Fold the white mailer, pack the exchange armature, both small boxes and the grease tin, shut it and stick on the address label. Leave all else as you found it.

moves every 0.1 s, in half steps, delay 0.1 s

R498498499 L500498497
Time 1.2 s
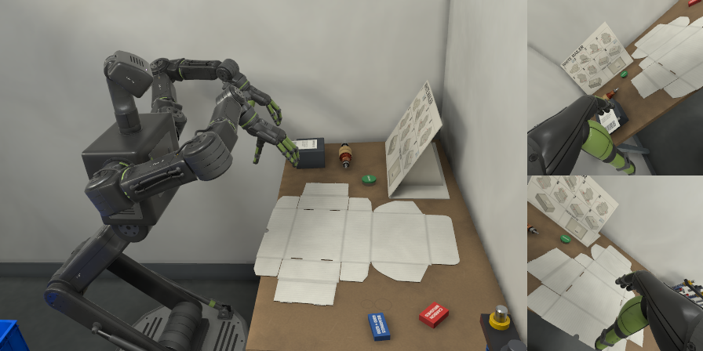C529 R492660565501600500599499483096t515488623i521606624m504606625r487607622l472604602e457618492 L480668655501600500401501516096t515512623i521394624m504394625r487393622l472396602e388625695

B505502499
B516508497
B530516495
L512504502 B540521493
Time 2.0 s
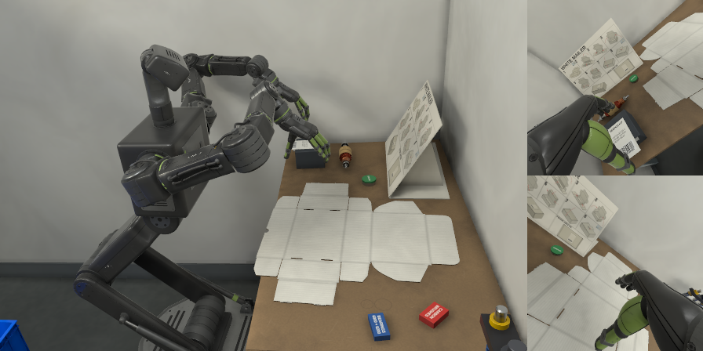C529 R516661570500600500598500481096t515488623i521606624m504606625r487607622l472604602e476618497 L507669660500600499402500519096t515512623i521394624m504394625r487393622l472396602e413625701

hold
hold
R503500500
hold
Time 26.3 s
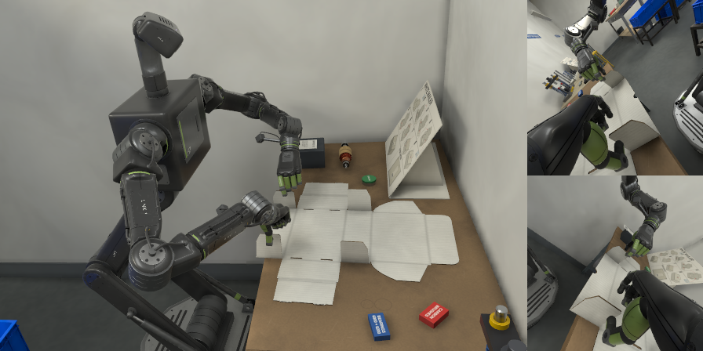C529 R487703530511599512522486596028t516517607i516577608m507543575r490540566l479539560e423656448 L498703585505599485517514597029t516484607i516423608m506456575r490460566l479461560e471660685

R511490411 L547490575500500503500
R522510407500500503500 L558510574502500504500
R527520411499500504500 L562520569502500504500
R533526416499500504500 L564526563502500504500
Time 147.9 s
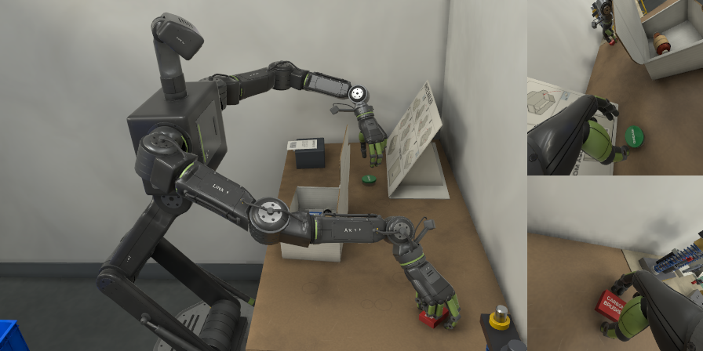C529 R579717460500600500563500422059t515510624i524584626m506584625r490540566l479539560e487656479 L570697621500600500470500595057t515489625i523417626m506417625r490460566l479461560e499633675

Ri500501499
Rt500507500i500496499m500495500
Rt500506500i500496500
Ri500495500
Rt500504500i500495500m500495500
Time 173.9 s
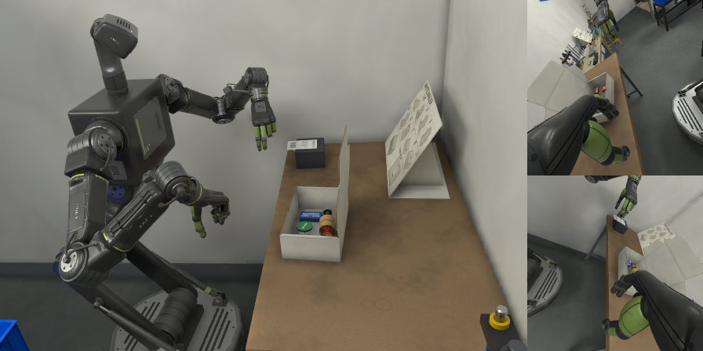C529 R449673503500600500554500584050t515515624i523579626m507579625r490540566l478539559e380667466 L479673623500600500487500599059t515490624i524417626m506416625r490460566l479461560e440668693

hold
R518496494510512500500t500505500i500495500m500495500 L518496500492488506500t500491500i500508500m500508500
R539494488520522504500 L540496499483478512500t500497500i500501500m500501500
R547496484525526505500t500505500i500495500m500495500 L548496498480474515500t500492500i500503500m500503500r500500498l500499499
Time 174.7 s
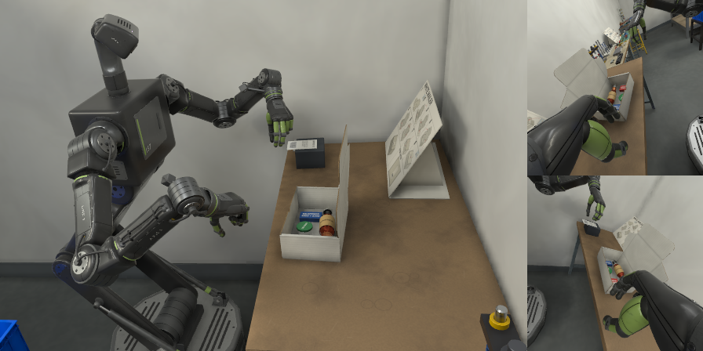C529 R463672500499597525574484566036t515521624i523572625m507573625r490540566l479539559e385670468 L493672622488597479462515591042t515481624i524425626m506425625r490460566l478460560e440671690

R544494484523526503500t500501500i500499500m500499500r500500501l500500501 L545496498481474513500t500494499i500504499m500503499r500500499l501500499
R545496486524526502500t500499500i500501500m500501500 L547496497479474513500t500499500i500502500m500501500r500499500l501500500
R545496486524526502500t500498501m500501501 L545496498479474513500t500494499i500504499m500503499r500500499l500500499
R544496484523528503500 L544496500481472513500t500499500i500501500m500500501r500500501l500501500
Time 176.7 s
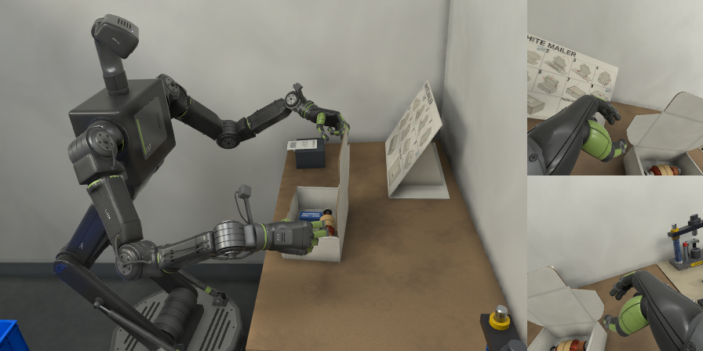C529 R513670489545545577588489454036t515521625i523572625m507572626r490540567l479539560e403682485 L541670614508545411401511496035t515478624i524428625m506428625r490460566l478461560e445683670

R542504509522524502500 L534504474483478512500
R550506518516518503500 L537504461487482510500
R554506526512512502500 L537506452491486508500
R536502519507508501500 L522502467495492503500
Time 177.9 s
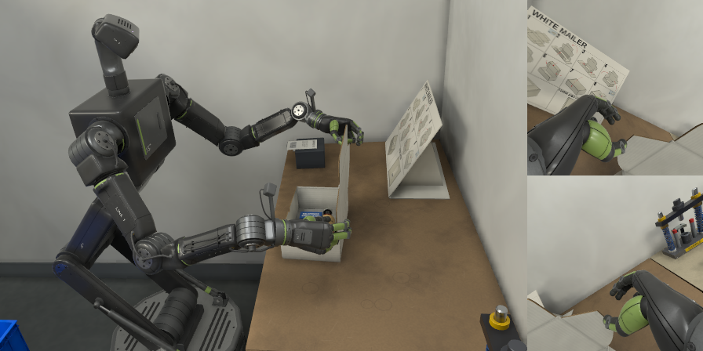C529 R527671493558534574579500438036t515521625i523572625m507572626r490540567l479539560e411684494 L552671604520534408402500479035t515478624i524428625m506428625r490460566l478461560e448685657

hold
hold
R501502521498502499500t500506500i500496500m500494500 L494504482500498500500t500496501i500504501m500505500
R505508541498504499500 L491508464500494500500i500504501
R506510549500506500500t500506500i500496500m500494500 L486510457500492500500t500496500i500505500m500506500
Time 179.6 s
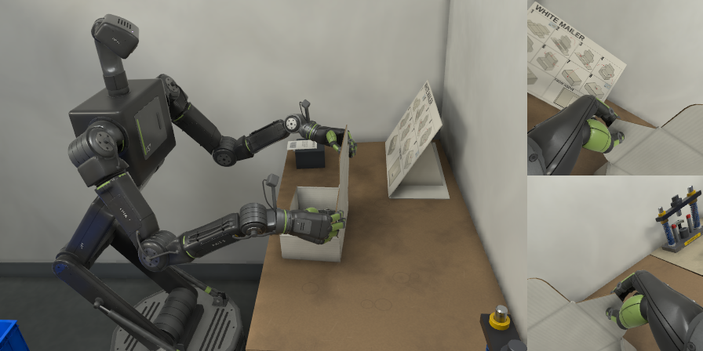C529 R529675506564535568573500432003t515535624i524553625m507554626r490540566l479539560e411689504 L548675592528534410405500470001t515464624i524449625m506447625r490460565l479461559e444690647

R473498514500526500500t502521492i498492497m499489494r500500497l501500497e479530545 L470500502501474498500i498508497m500508496r500500497l501500497e462528477
R468498520500532500500m499488494r500500497e474532551 L463500498500468500500i498509497r500500497e455530473
R470498524500532500500m498487493r500500497l501501498e478528555 L464500494500468500500t502482493m499509495r500500497l500500498e455526463
R474498528500530500500r500500497l500500498e486522555 L466498488500470500500r500500497l500500498e460520454
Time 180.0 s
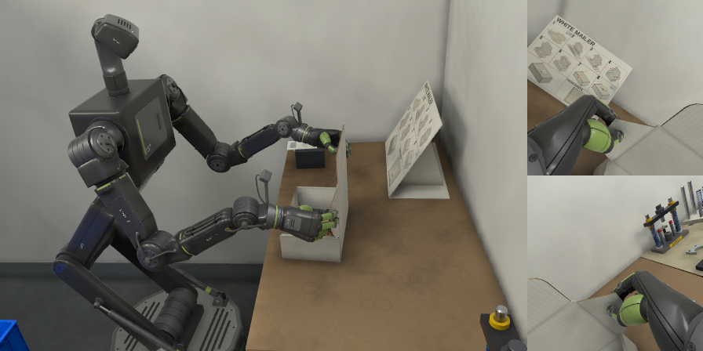C529 R525675507574535557561499421000t515540624i523552625m507554627r490540563l479540556e407695511 L544675592542535416410500455000t515462624i524450625m507447625r490460561l479461555e437695643

R479496532500528503500t503518493r500500497l500500498e491516555 L466498482502470501500e466514454
R482498537499528504500e497510554 L468496476503472503500m499510495r500499497l500499498e472510452
R485498540499528504500i498492496r500501497l500501498e502508554 L469496472503472503500e478504451
R491498542499526504500e507504552 L473498467503472503500e484500453
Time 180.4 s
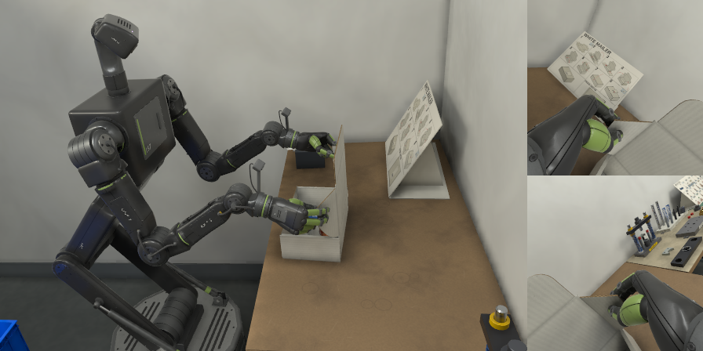C529 R520675512584537539542499409000t514540624i523553625m504553626r490540559l479540554e404698522 L538675590559537428423500437000t515461623i524449626m506447624r490460558l479461553e430698634

R494498545499526504500e512500549 L475498464502474504500e491496454
R497500544500524503500i498491497m502489495r499501499l500501498e514496537 L478500461503478505500i497511496m500507497r499499499l500499499e499492460
R498502540500518503500e511496522 L479502462503482503500e505492475
R487510531503508497500e490504497 L475510474498492499500e497504510
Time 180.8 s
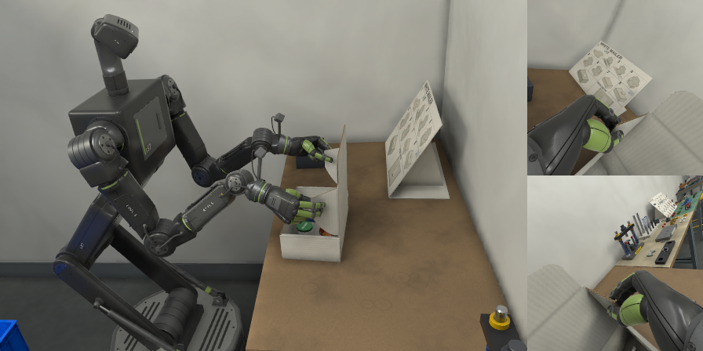C529 R519675519589540521523499403000t515539624i523553625m505552625r490541557l479541552e406699532 L534675585571540442437500422000t516462624i524448626m506449624r490459557l479460552e427698625

R476518527503496490500t499519492i498489495m498490494r500501499e463514472 L468520489494504492500m499505497r500498499l500499500e484514544
R467528525504486485500e443518453 L463530498490512490500e475520568
R465536520506482484500e432516444 L463538501489516488500e471518580
R468544517507480482500t499517493i498489495m497486493r500501500e429512442 L466544501486518486500e470514584
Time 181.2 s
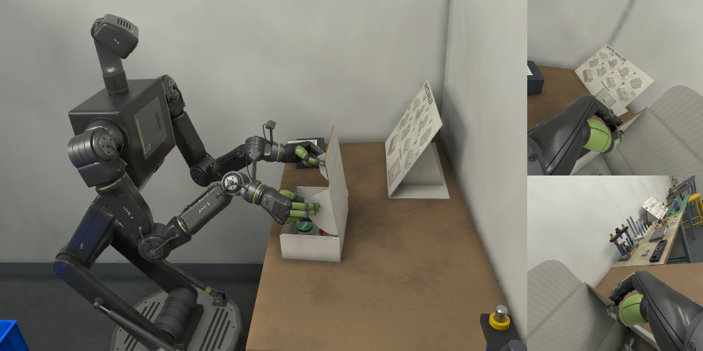C529 R514678522592534519520499402000t516540624i523555625m508555626r490542556l478542551e399701527 L528678584575533443440501420000t517462624i525446627m506448625r490457556l478458551e424700632

R470550517508480481500e431508446 L469550500486520486500e470508581
R476554517508480481500e439502455 L474554497486520489500t500484494i495514494m499509496e473504571
R483554517507480485500t502516494i498488496e449502474 L480552496486520491500e474502551
R493538515505484494500 L489538494e482500529
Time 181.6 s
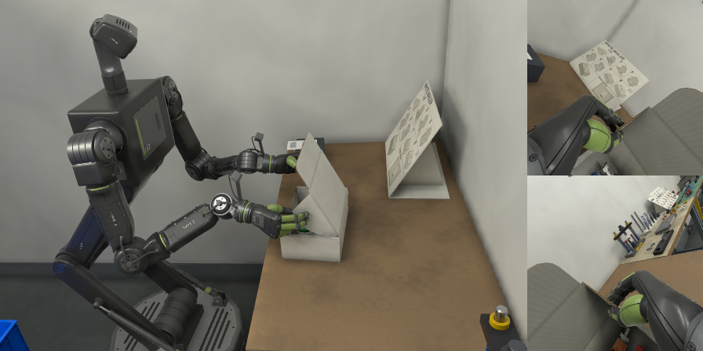C529 R507685523594517529529498404002t514540624i523556625m506557627r490543556l478542551e385703517 L521685586572517433432501427002t515462623i525445627m506445626r490457556l478458551e417703648

L496522492499510502500
R504512511 Lt503481493m500512494
hold
Lt502486495i498512495m500509496
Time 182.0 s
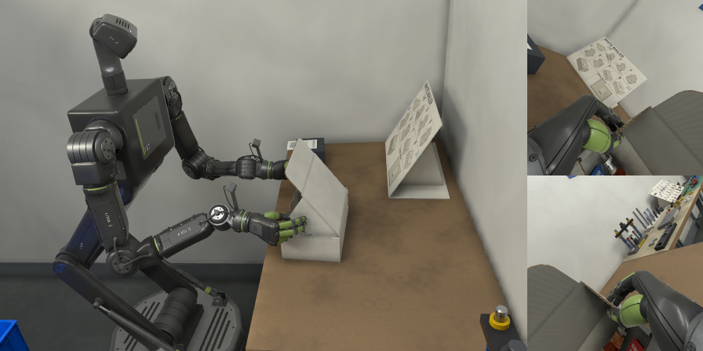C529 R505689524594513532532498405005t514538624i524556626m506558628r490543556l478542551e381703517 L520689586570513430429501429005t514464624i523445627m506444626r490457556l478458551e414703651

L501510493t500495499i500504499m499503499
Lt499501500i500499500m499499500
L501508496500506503500t499503500i499497500m499497500
Lt499505500i499495500m499495500
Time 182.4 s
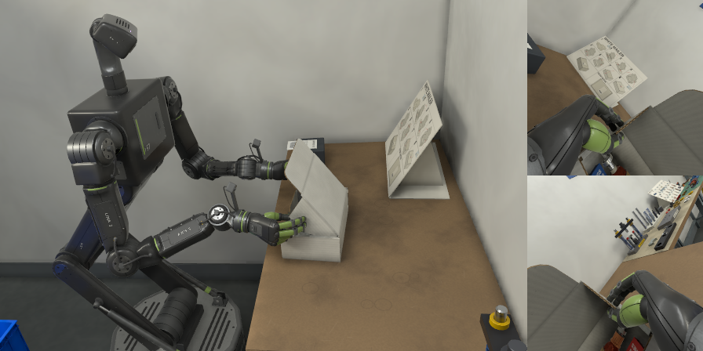C529 R505689524594513532532498405005t514538624i524556626m506558628r490543556l478542551e381703518 L519689586570513430429501430006t515465624i524443627m506443626r490457556l478458551e414703651

Rt504519494 L492506504t500518500i499482498m500482499r500502504l501502502
L481508510t500519500i500476496m500478498r500501504l500501503
Rm499482491 L475510515t501513500i499482497m501484499r500502507l501502506
L470506517503502500500i500494499m501494500l500501504
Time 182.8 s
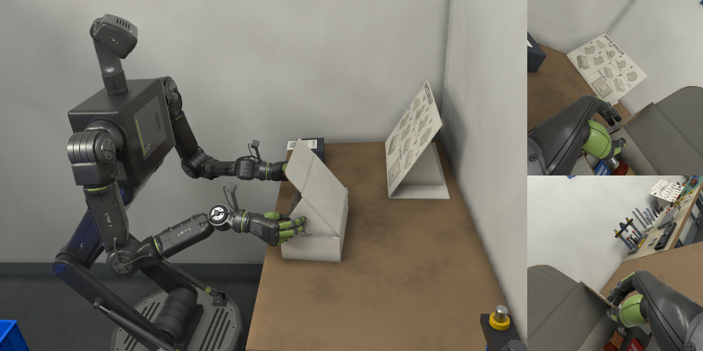C529 R505689524594513532533498405005t515537625i524556626m506558628r490543556l478542551e381703518 L517691586568514428427500431039t514480624i523426626m505426625r490459559l478460553e412703653

Ri497486494 L460492524514504496500i500502501m501500500r500500504l500500502e477496543
R504504511 L449478531528506492500r500500502l500500502e482488563
L450470526534506489500m500501500r500500502l501501502e490484562
Rt499520493 L456466516536508488500l501501502
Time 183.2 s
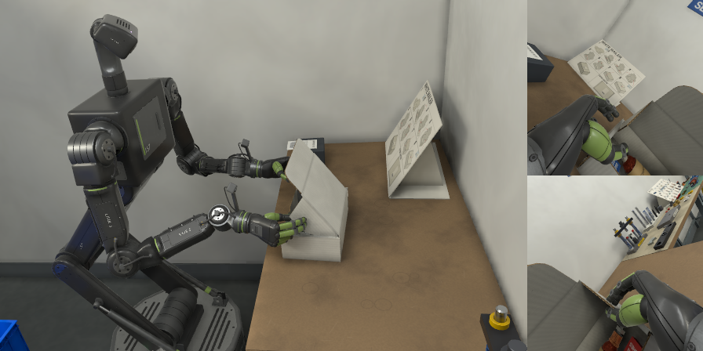C529 R506690523594514532533499405005t517536625i525556625m509558627r490543556l478542551e381703517 L508690591567520428426510433049t515485624i523420625m506421625r490459564l478460557e407702662

L464464506536508488500i500501500r500500501
L469464500536508488500l500500501
L473462498534508487500
L474462497533508488500
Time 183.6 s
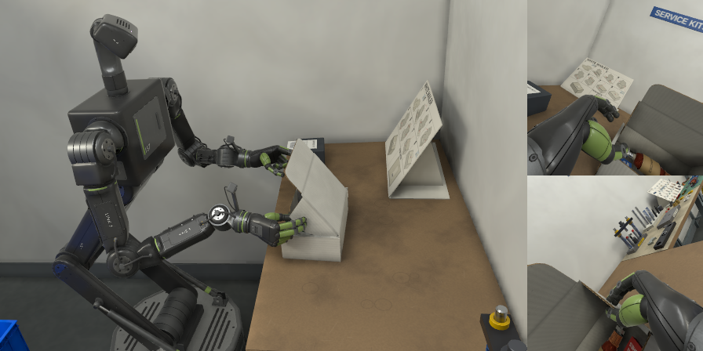C529 R506690524594514532533499405005t517537625i525556625m509558627r490543556l478542551e381703517 L500683593565534432424533444049t515485624i523422625m506421625r490459566l479461559e408698671

L479460493534508489500e538482523
L486458491536508488500e547480518
L492456488536508488500e551482508
L493456486534508489500e554484500
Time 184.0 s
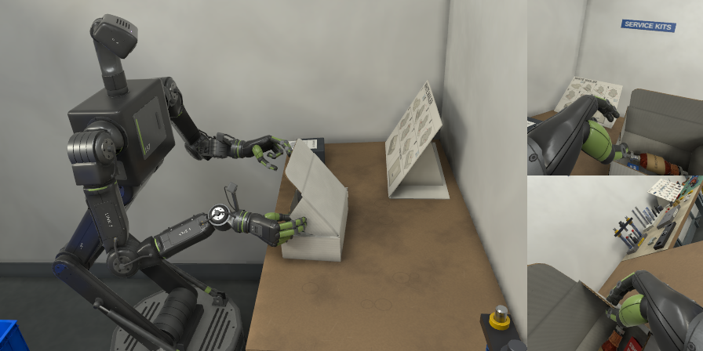C529 R506690524594514532533499405005t517537625i525556625m509558627r490543556l478542551e381703517 L495675591565545439425553459049t515485624i523422625m506421625r490459566l478461560e415695676

L497456485534508489500
L498454483536508488500
L501454483536508488500
L508452481536508488500
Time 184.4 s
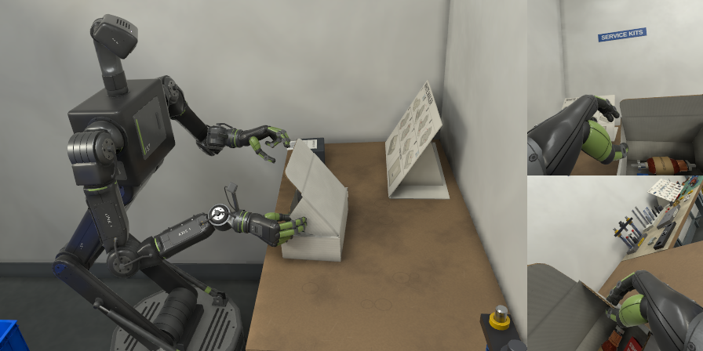C529 R506690524594514532533499405005t517537625i525556625m510558627r490543556l478542551e381703517 L494667589566554447428565477049t515485624i523422625m506421625r490459566l478461560e428691674

L523450478533508488500
L536452475532508490500e579458477
L545464477529506493500e569456482
L549482481524504493500e551464485
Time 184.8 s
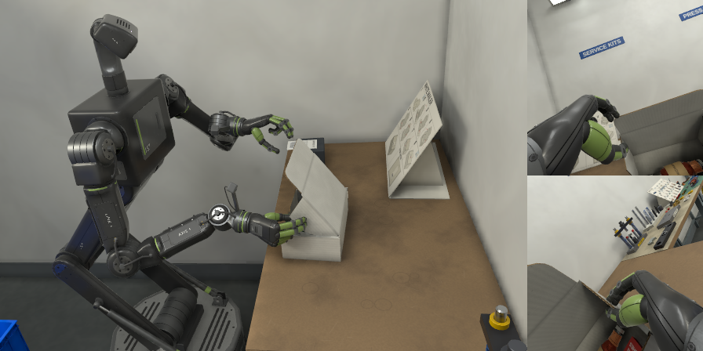C529 R506690524594514532533499405005t517537625i525556625m510558627r490543556l478542551e381703517 L499655583568561460434575502048t515485624i523422625m506421625r490459566l478461560e443684669

Ri496488495m495481490 L547506484515504497500e525480492
L540524489509502502500
L522520495503502503500
hold
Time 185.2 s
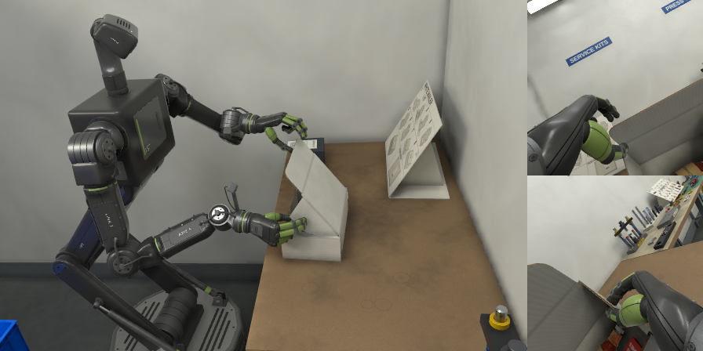C529 R506690524594514532533499405005t517536625i523556625m511558627r490543556l478542551e381703517 L509656580568565467435575514048t515485624i523422625m506421625r490459566l478461560e450679667

hold
hold
hold
hold
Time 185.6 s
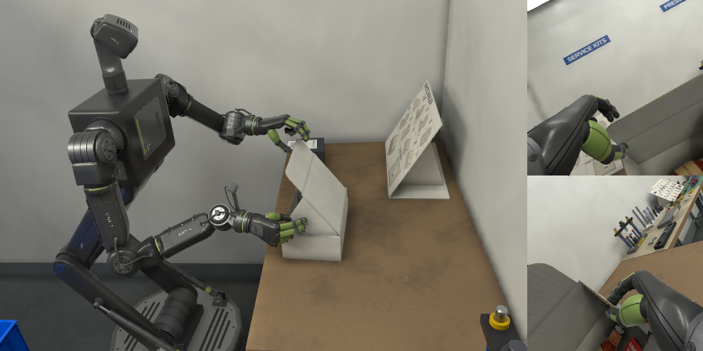C529 R506690524594514532533499406005t517537625i523555625m510558627r490543556l478542551e381703517 L510657580568566467435574515048t515485624i523422625m506421625r490459566l478461560e450679667

L497496503
hold
hold
hold
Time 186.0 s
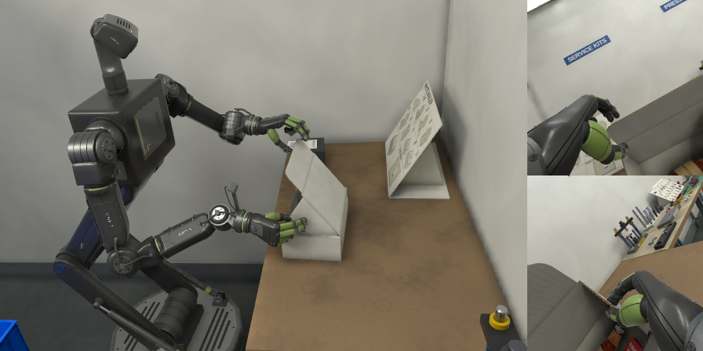C529 R506690524594514532533499406005t517537625i523555625m510558627r490543556l478542551e381703517 L510657580568566467435574515048t515485624i523422625m506421625r490459566l478461560e450679667

Rt500519494i499489496m495480490 L493510505
L488522505498498499500
L482528506497498487500
Rm500482490 L481526505495500475500
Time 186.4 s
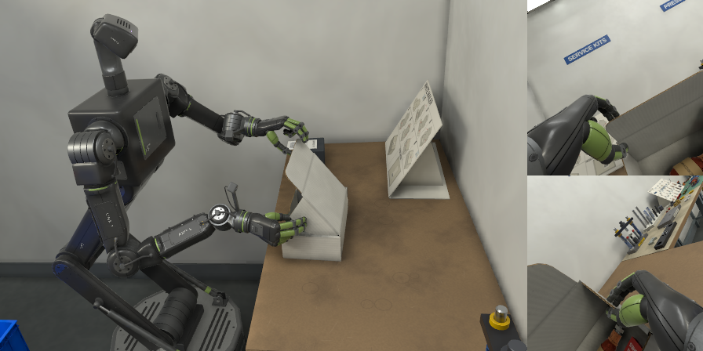C529 R506690524594514532533499406005t516536625i524556625m505557627r490543556l478542551e381703517 L509659580568565467435575514048t515485624i523422625m506421625r490459566l478461560e448681668

L481528508491500467500e443532523
Rt500520493m502484492 L484530507489500466500e441532519
L488534505491500464500i500502500m500501500e441532509
L492538504491500464500m500502500e445530501
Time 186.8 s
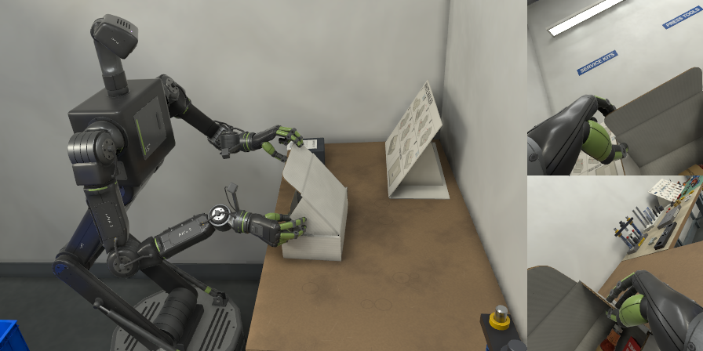C529 R506690524594514532533498406005t516535625i525555625m500556626r490543556l478542551e381703517 L506665581581547464453588510050t515485624i524419625m506420625r490459566l478461560e436688672

Rt499520493m505484492 L497544500491500467500i500504500m500503500e457524496
L501546498493500471500i500506500m500504500
Ri497488495m504483490 L504544498496500476500m500505499
L506538499497500485500i500508500m500506499
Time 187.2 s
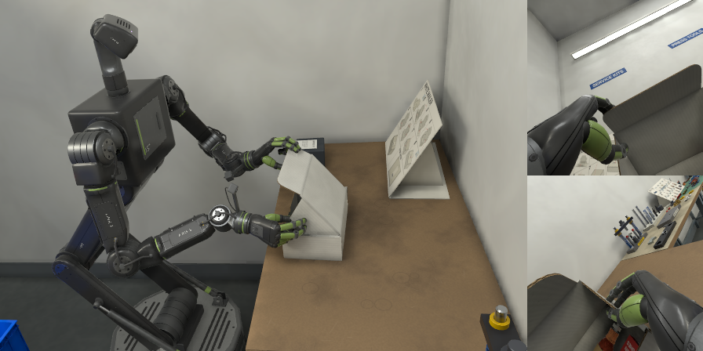C529 R506691524593515532533499406004t515536625i525555625m504556627r490543556l478542551e381703517 L505671581590523462477597505052t515485624i524418625m506418626r490459566l478461560e428693672

L507534498m500507499
L510532498500500503500i499509499m500508499
L511528499503500513500i499509499
L514522499505500519500i499509499m499508499
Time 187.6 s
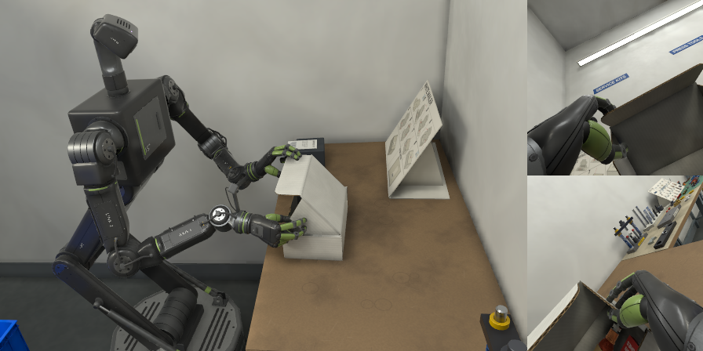C529 R506691524593515532533498406004t513536625i525555625m500555626r490543556l478542551e381703517 L506677581591515462485599503052t515485624i525419626m507418626r490459566l478461560e428693670

L514516499505500522500m499508499
L514514499505500525500
Ri496488495m504483491 L513510497506500528500i499502500
L510508498507500529500i500496500
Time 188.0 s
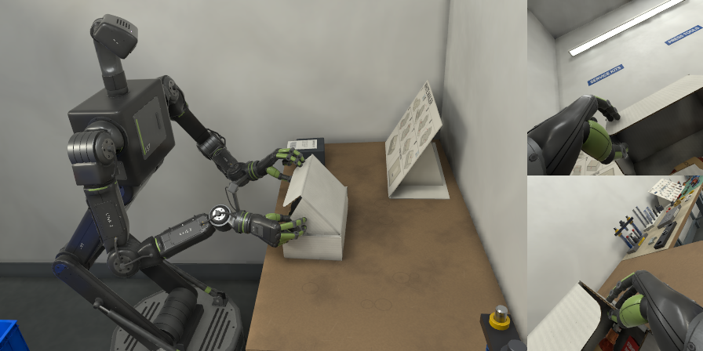C529 R506691524593515532533498406004t514536625i525555625m500555626r490543556l478542551e381703517 L508680580588529463471596506046t515485624i524428625m506420625r490459566l478461560e427694670

Ri496487495m502484492 L507508498505500519500i500494501m500508500
Ri497488495m496486493 L506506499m500508500
hold
Rt503521493m499484492
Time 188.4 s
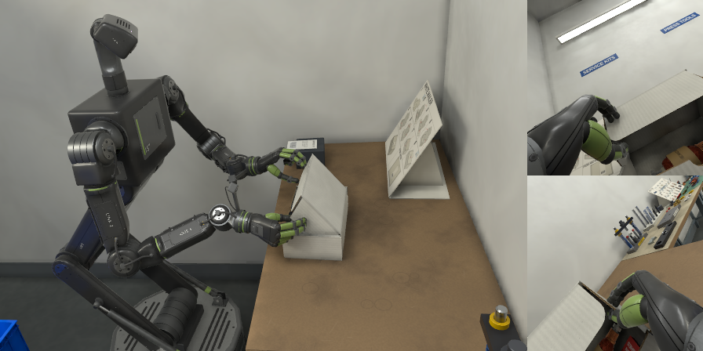C529 R506690524594514532533499406005t513535625i523554625m506556626r490543556l478542551e381703517 L508681580584540464460591509047t515485624i523423625m506424625r490459566l478461560e427694670

Rt502516495i499491496m500488494 Lm500503500
R500498503t500505499i500497499m499496499
R497498503t498499500i500501500m497501500 Lm500502501
R486502501t499497500i500503500m499503500 Lm500501501
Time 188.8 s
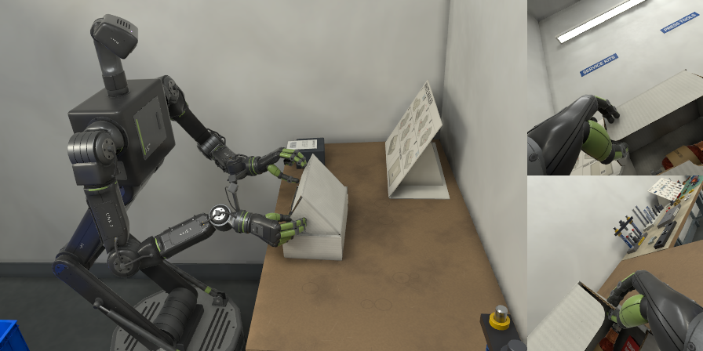C529 R506690524593514533533499406006t514534625i523555625m508556626r490543556l478542551e381703517 L508681580584540464460591509046t515485624i523422626m506425625r490459566l478461560e427694670

R476506501t500496500i500504500m499504500 Lm500500501
R472508500t500497500i499503500
R470508499t500499500m499504500r500499502l500499501 L504504501500500503500m499500500
R467508493t501501499i500502500m500502499r500497503l500499504 Lm499500500
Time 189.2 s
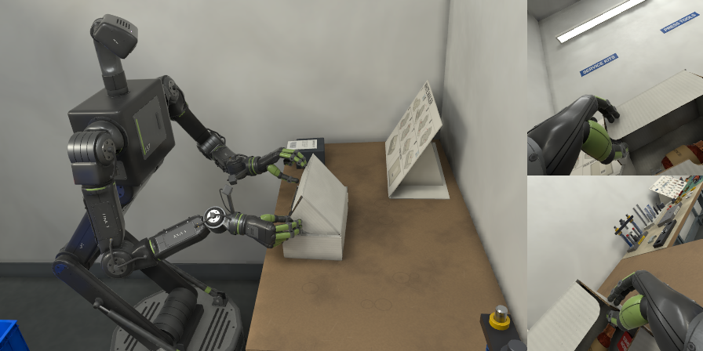C529 R502691525593514535536499407014t513531625i523559625m506560626r490543556l478542551e376703516 L508681580584540464460591509047t515485624i523422626m507424626r490459566l478461560e427694670

R470504483499498502500i501501500r500497504l500499503 Lm499500500
R488484464495488509500t502501500i501501500r500499506l501499505e492472408 L506502499
R505462450489476517500l500500503
R521448450485470521500r500499503l500500503
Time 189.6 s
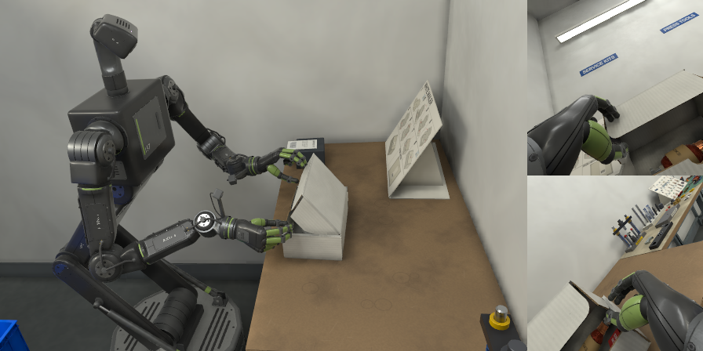C529 R496692522592516537537499407015t514532624i523561625m506562625r490540560l478540554e371701508 L508682580584541463460591509048t515485624i523422626m506421625r490459566l478461560e427694670

R532444461484470523500r500500502
R545440477484472523500r500500502l500500501 Lm500502500
R556440492485472521500l501500501
R569444507485472521500
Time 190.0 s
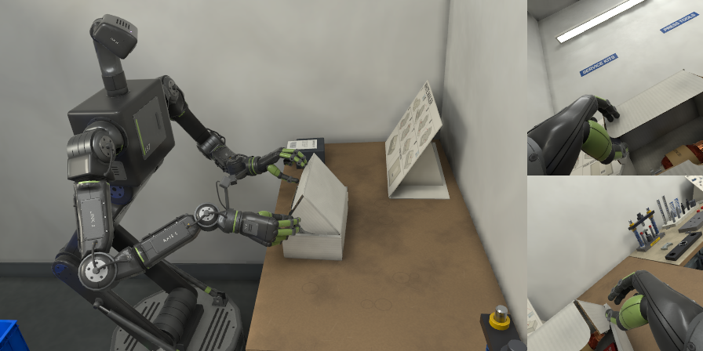C529 R502680513577536553558496419015t515532625i523561625m506562625r490540565l478540558e383682478 L508681580584540464460591509048t515485624i523422626m506421625r490459566l478461560e427694670

R575450522485472521500
R572460541488476518500l500499501 Lm500503500
R567474560490480515500e594462521
R552492576493484512500e580484535
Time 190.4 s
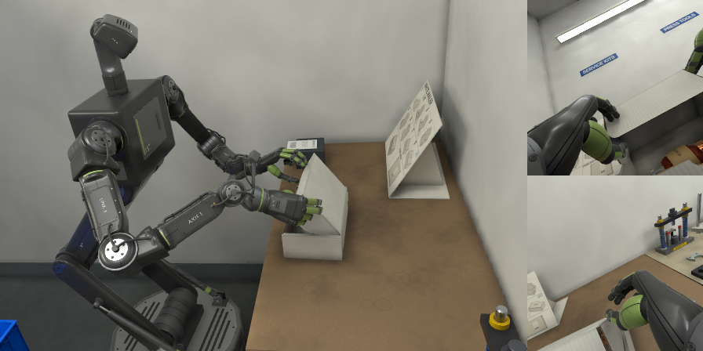C529 R517670517559552562574498432015t515532625i523561625m506562625r490540566l479540559e404666472 L508682580584540464460591509048t515485624i523422626m506421625r490459566l478461560e427694670

R533504579495490506500e559502541
R515506554
R503500521
Lm500504500
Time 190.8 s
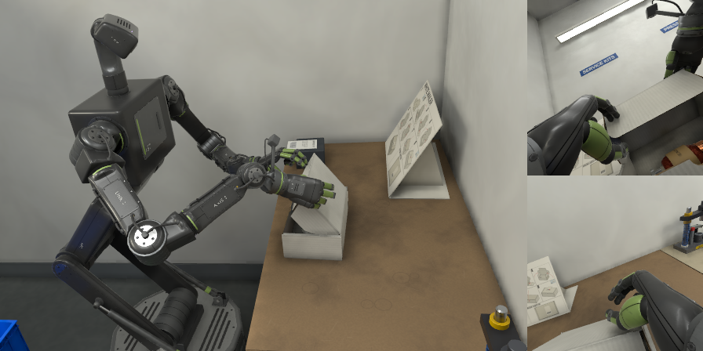C529 R525670532550558564579499439015t515532625i523561625m506562625r490540566l479539559e417664479 L509682580584540464460591509048t515485624i523422626m506421625r490459566l478461560e427694670

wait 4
R499496502
hold
hold
hold
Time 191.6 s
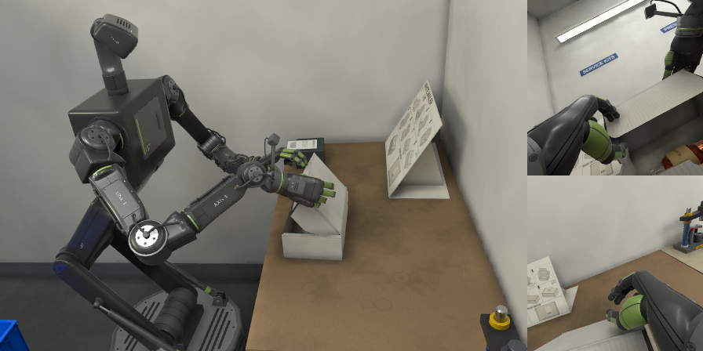C529 R524670532551557564579499438015t515532625i523561625m506562625r490540566l479539559e417665479 L509682580584541464460591509048t515485624i523422626m506421625r490459566l478461560e427694670

R485508506497496503500 L504500501502500507500
R470516509495494506500 L502500501501500511500
R468518507495492506500 L493510502501500514500
R471516507493492505500 L486522504503500515500
